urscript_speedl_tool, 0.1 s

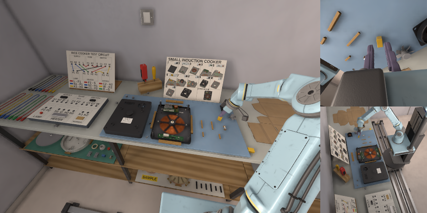R 366 527 516, -22 96 16, 63 1 78, 23. Base. Camera 599, 0 67 74, 100 0 0

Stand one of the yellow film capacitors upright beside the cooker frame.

speedl(in_tool([-0.015, 0.018, 0.033, 0.01, 0.84, 0.10]), a=5)
rq_move(174)
set_base([0.000, 0.000, 0.00])
